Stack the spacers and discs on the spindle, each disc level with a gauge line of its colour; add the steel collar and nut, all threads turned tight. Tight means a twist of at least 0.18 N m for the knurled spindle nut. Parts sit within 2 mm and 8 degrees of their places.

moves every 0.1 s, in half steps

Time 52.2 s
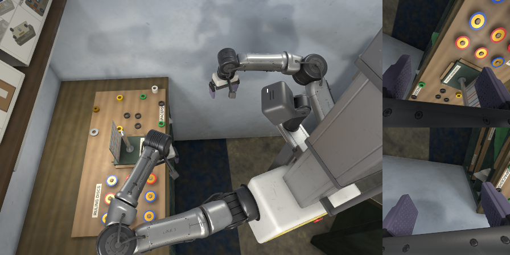C559 R529722431500600500407500463094e610688431 L466737354500600500407500463094e441694276

hold
hold
R498504498498500502500
R493508495497498505500
R489512492493498505500
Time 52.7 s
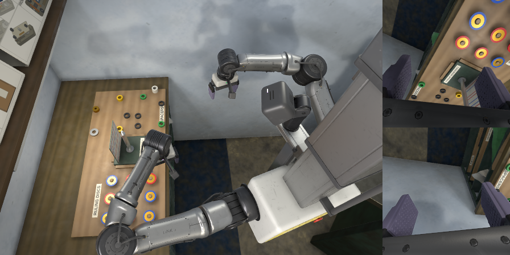C559 R528723430498600498407497463094e610689431 L467737354500600500407500463094e441694276

R484516486489498508500
R479522483488496512500
R474526480486496514500
R472528478482496517500e496546515
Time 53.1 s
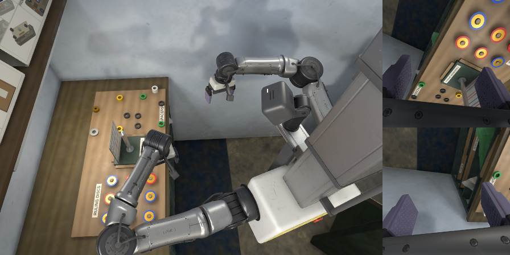C559 R524727427491599490409488461094e609694433 L467737354500600500407500463094e441694276

R469528473479496520500e496552515
R467528471477498522500e498558514
R464528467474498524500e500566514
R464526465470498529500e502570514
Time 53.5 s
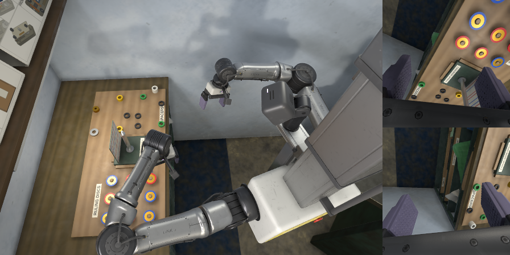C559 R516734420473592470414463464094e608707436 L466737354500600500407500463094e441694276

R462522464468500529500e500574510
R462516464467504532500e501582508
R464512465463506532500
R467508471461508535500
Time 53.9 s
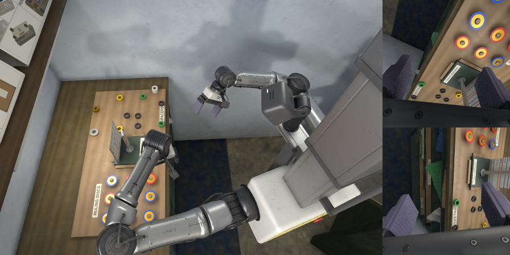C559 R508737412453572450425437480094e609723438 L466737354500600500407500463094e442694276

R468504477459510535500e508592497
R471498484457514535500e509602491
R476494492455516536500e512606484
R482492503453520536500e515604479
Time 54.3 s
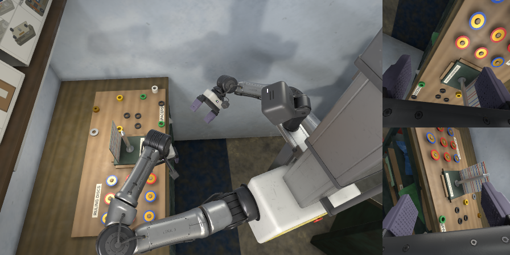C559 R502736410432538438444418511094e610744436 L466737354500600500407500463094e441694276

R488492516453524536500e520606473
R495494529451528536500e523606466
R503496542451532534500e524606458
R513502557448536533500
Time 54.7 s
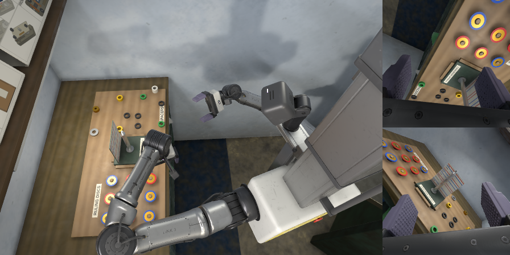C559 R502735416416502446468417546094e615766429 L466737354500600500407500463094e441694276

R525510567448538531500
R535522577448540529500
R546534586449542524500
R557548592451546522500
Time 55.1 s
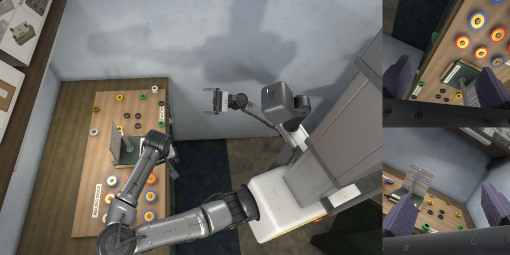C559 R509739432407469478503438578094e622786417 L466737354500600500407500463094e441694276

R570562594451548520500
R582576592450550518500
R593586586452550514500
R604598579455550511500
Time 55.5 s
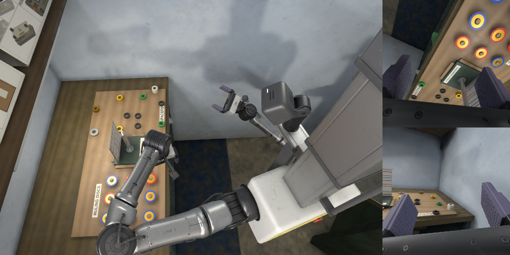C559 R526755452413458526540472587094e632802400 L466737354500600500407500463094e441694276

R615606571457552509500
R621616560457552507500
R629618546458552503500
R635620533462550500500
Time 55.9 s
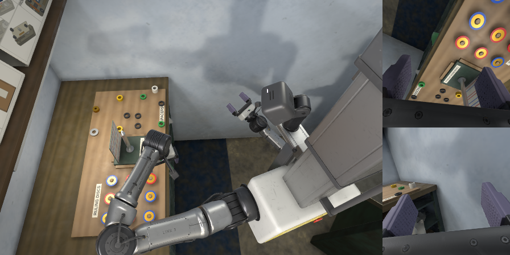C559 R552779465433470568571500570094e641812379 L466737354500600500407500463094e441694276

R639616520465548499500
R639614506465548497500
R637608492467546495500
R637600484471544495500e536504419
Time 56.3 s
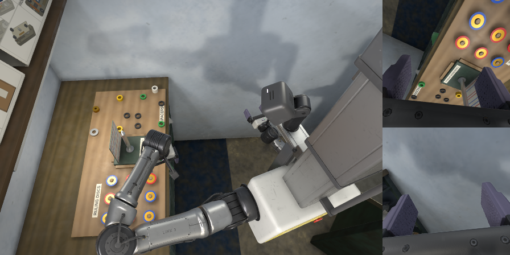C559 R586806466464494593592513536094e651816361 L466737354500600500407500463094e441694276

R634592477472540492500e528500421
R626582468474538492500e529496427
R618572463478536491500e528494435
R609562462480532491500
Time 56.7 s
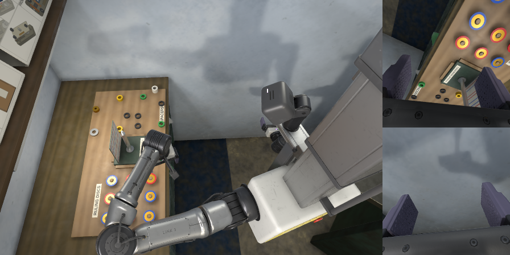C559 R613824459491513599599511507094e658815345 L466737354500600500407500463094e441694276

R601552460483528493500
R591544459485526492500
R581538461487524492500
R569530465489520492500
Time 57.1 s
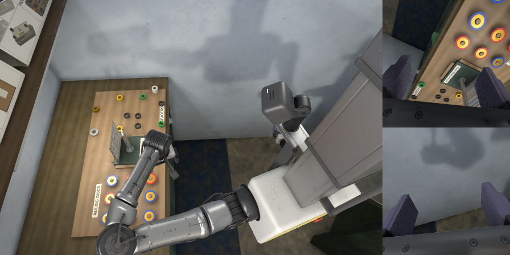C559 R630832451509523597599505490094e663812334 L467737354500600500407500463094e441694276

R558522470491516493500
R545516477493514495500
R533512480493510497500
R520508487496506499500
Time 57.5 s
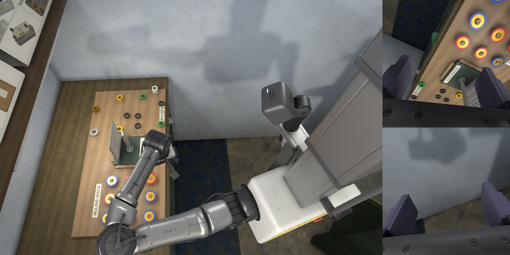C559 R641836445520529594598501479094e665811329 L466737354500600500407500463094e441694276

R511504494
R504502499
hold
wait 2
R500496500 L500496500
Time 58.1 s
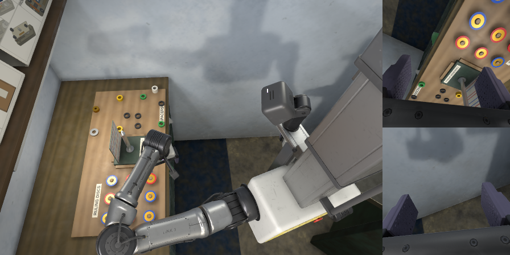C559 R642837445520529594598500479094e666810328 L466737354500600500407500463094e441694276

R500488500e503488504 L500488500e500488500
R500478500e502476502 L500478500e500478500
R500470500e498468502 L500470500e498468500
R500462500e498462502 L500464500e500462500
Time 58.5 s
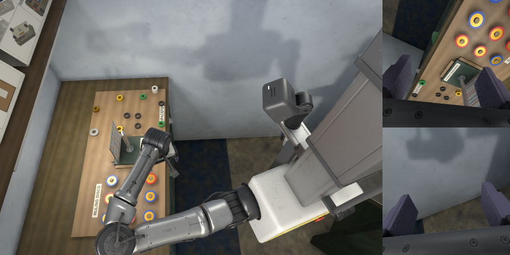C559 R642833445520529594598500479094e666806328 L467734354500600500407500463094e442690276

R500454500e500458502 L500454500e500456500
R500448500e504456501 L500448500e502452500
R500450500e504458501 L500450500e502452500
R500456500e500460502 L500456500e500456500
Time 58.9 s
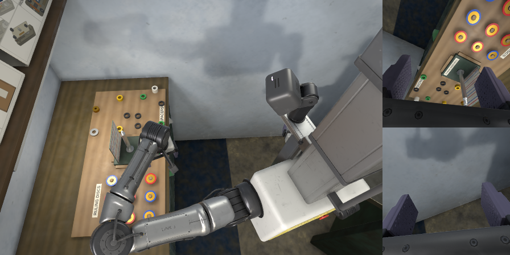C559 R642822445520529594598500479094e667797328 L466722354500600500407500463094e442679276

R500460500e498460502 L500460500e500460500
R500462500e498460500 L500462500e498462500
R500460500e498460502 L500460500e500460500
R500460500e498460502 L500462500e500460500
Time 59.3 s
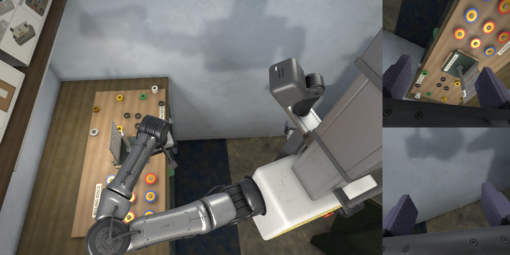C559 R642813445520529594598500479094e667788328 L466714354500600500407500463094e442671276

R500458500e500458502 L500458500e500458500
R500458500e498458502 L500460500e500460500
R500458500e498460502 L500458500e500458500
R500460500e498460502 L500458500e500460500
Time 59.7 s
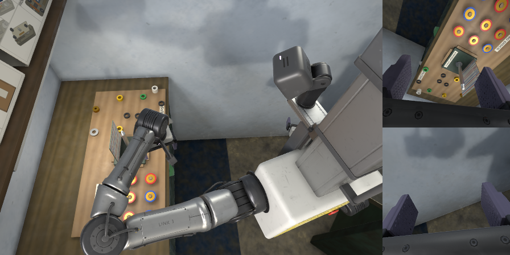C559 R642805445520529594598500479094e667779328 L466706354500600500407500463094e442662276

R500460500e498460502 L500460500e500460500
R500458500e500460502 L500460500e500458500
R500460500e500460502 L500460500e500460500
R500462500e498460500 L500462500e498462500
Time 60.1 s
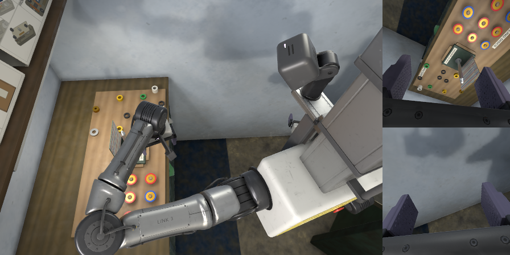C559 R642796445520529594598500479094e667771328 L466697354500600500407500463094e442653276

R500460500e498460500 L500462500e498460500
R500458500e498460500 L500460500e500458500
R500460500e500460502 L500458500e500458500
R500462500e500460502 L500460500e500460500
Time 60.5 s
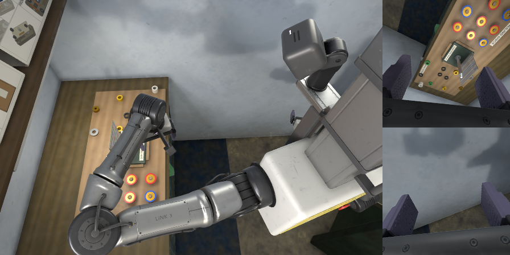C559 R642787445520529594598500479094e667762328 L466687354500600500407500463094e442644276

R500460500e500460502 L500460500e500460500
R500460500e498460500 L500460500e500460500
R500460500e498460500 L500460500e500460500
R500460500e498460500 L500460500e500460500
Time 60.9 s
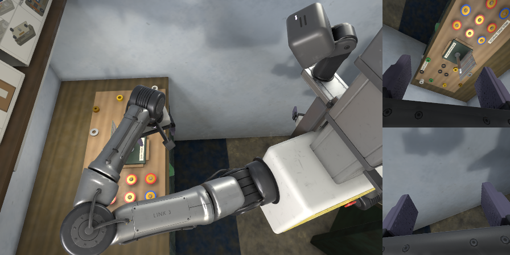C559 R642779445520529594598500479094e667753328 L466680354500600500407500463094e442636276

R500462500e498460500 L500462500e498462500
R500468500e496460501 L500468500e498466500
R500476500e496466501 L500476500e496472501
R500484500e496480501 L500484500e498482500
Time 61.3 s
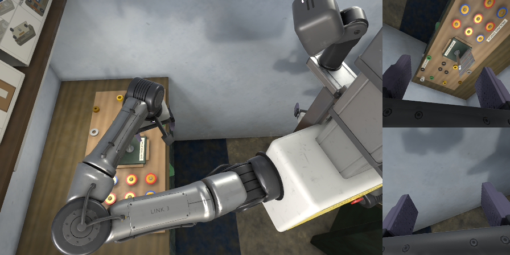C559 R642772445520529594598500479094e666745328 L466672354500600500407500463094e441628276

Re498494500
hold
hold
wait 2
B501500502
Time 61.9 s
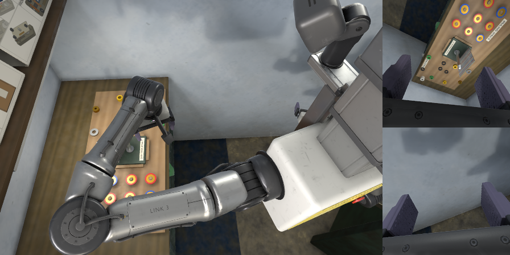C559 R642770445520529594598500479094e666744328 L466671354500600500407500463094e441628276

B502500507
B505500514
B508500522
B511500529
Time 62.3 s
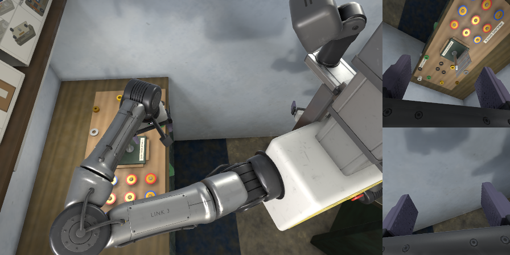C559 R638770448518529594598500481094e665744333 L465671352500600500408500461094e442628272

B513499536
B516498542
B519498548
B522497554
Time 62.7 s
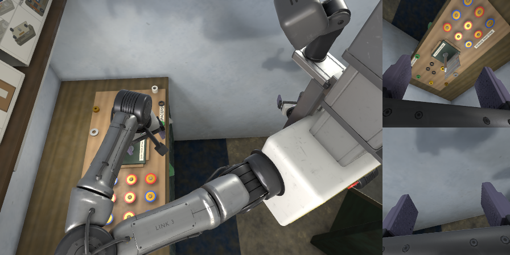C559 R621770459507529596600500493094e660744349 L460671344500600500413500451094e447628262

B525496560
B527494565
B529492569
B531490573
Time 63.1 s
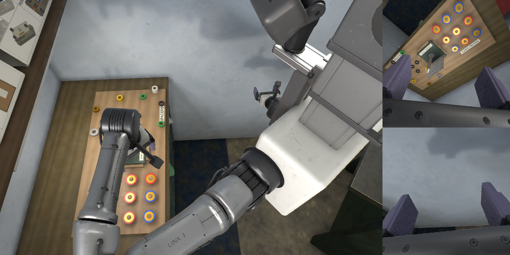C559 R587770476487529595599500514094e650744375 L454671330500600500425500433094e457628248

B533488577
B534485580
B534482583
B534479584
